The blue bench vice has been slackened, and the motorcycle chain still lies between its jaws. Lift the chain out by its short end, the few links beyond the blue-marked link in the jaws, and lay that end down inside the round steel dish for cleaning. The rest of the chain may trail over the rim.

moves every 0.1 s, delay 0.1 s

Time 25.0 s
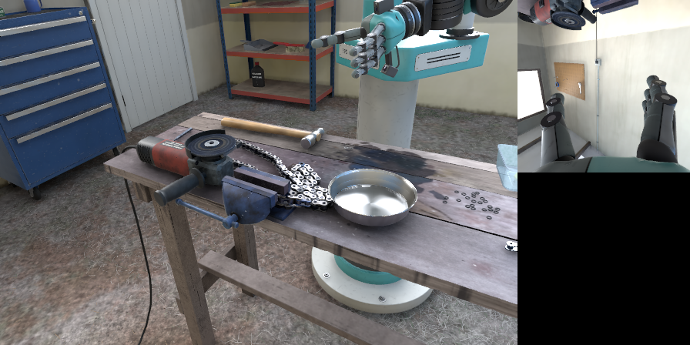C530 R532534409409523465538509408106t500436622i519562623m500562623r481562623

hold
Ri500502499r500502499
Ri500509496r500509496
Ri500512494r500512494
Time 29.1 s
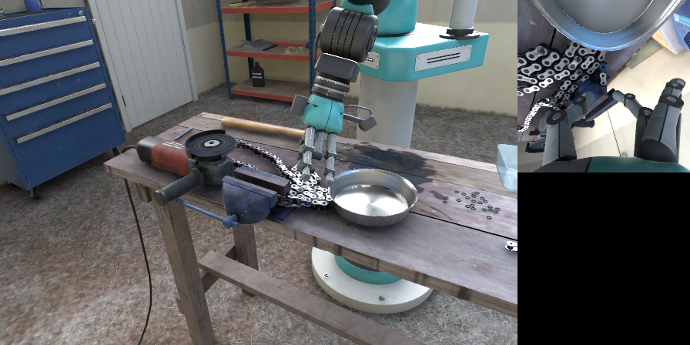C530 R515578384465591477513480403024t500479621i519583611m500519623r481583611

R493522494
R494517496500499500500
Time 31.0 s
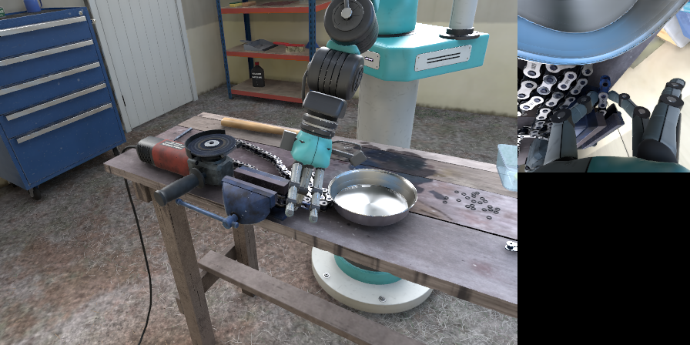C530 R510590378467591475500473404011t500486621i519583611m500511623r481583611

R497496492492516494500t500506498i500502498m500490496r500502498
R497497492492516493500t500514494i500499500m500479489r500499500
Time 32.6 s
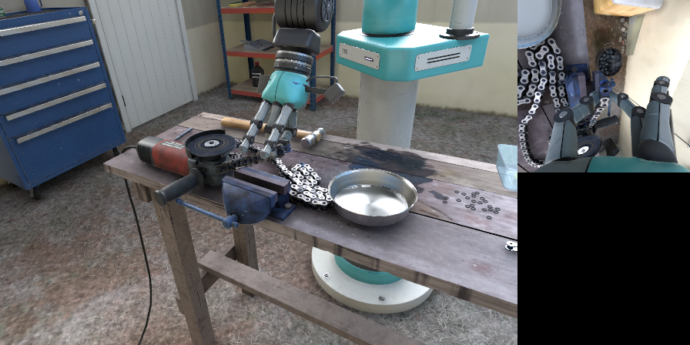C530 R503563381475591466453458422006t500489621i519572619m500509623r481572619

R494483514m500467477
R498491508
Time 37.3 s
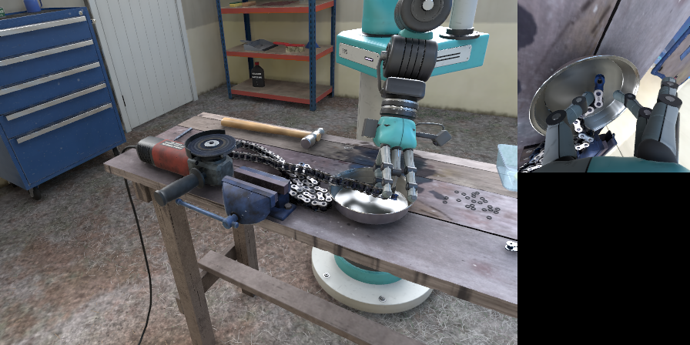C530 R549587380477588458503458409030t500476621i519578615m500521623r481578615

R505474509500501499500t500481499i500506495m500511500r500506495
R507468512501502498500t500493500m500508500
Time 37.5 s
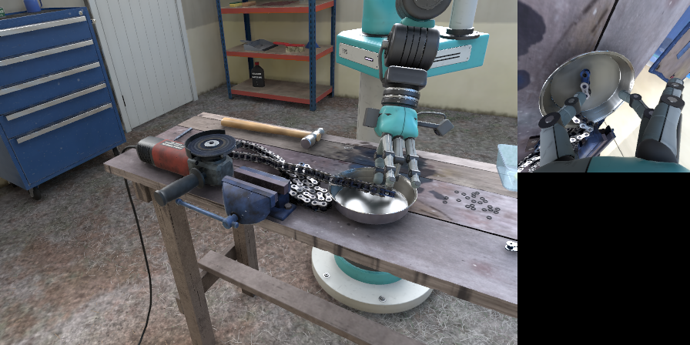C530 R550582381477588458503458409049t500465621i519582612m500528623r481582612

R508463513502503497500t500501501
R508461514502504496500
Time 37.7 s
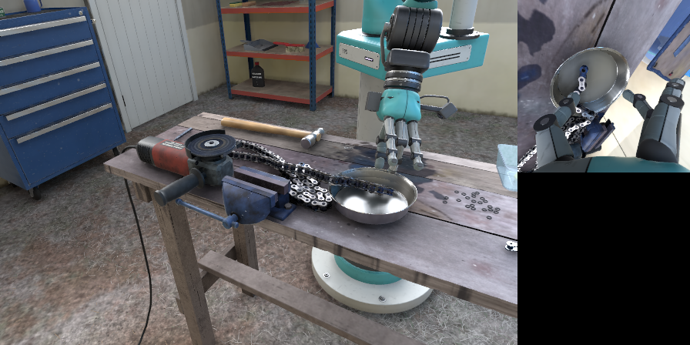C530 R551575384477589459500458409059t500459621i519583611m500533623r481583611

R507463513502505496500i500503497r500503497
R506471510501504497500t500502500i500503497r500503497
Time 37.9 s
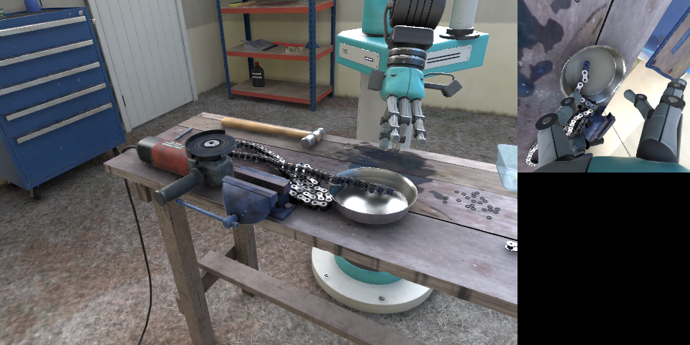C530 R552567387479590461496459409058t500462622i519584611m500534623r481584611

R504481507501502498500
R502491504t500501500i500502498r500502498
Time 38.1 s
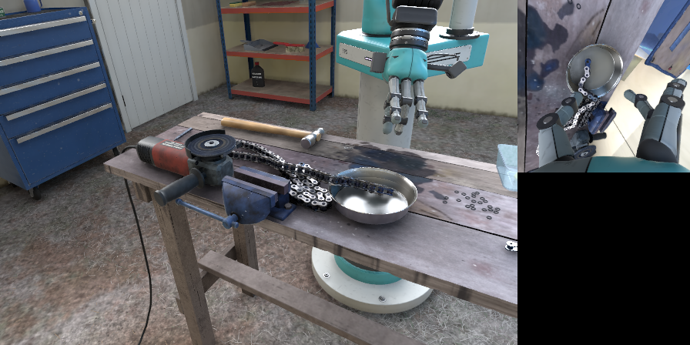C530 R554561389479590462493460409057t500463622i519584611m500534623r481584611

hold
hold
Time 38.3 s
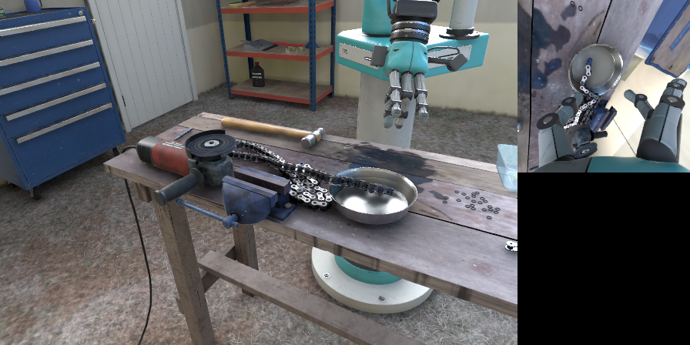C530 R554560389480591463493461408056t500463622i519584611m500534623r481584611

hold
Ri500502498r500502498
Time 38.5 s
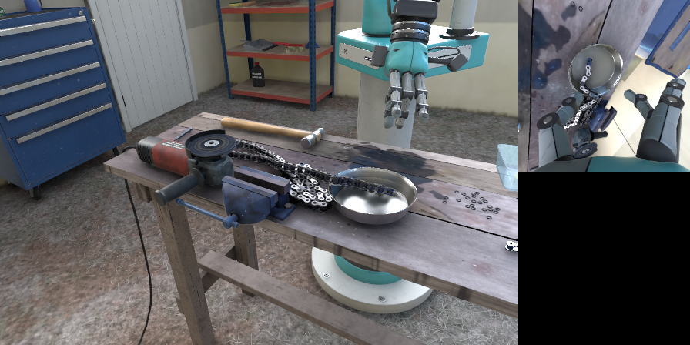C530 R554560389480591463493461408056t500463622i519583611m500534623r481583611

hold
hold
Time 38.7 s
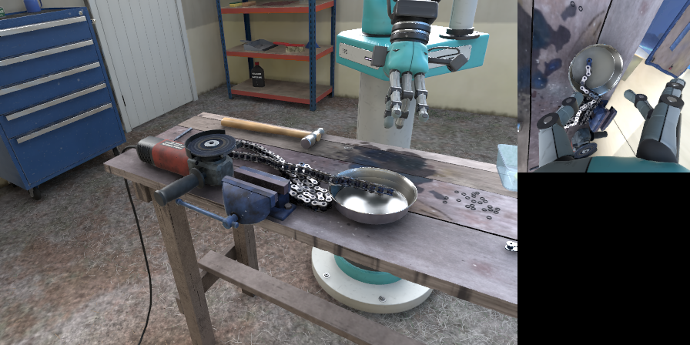C530 R554560389480591463493461408056t500464622i519583611m500534623r481583611

Ri500502498r500502498
hold
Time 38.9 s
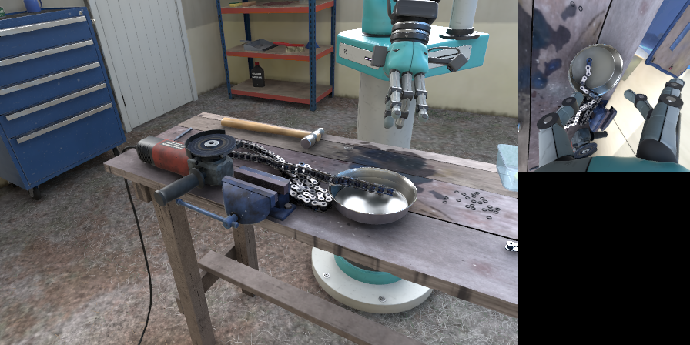C530 R554560389480591463493461408056t500464622i519582612m500534623r481582612

Ri500502498r500502498
Ri500504496r500504496
done
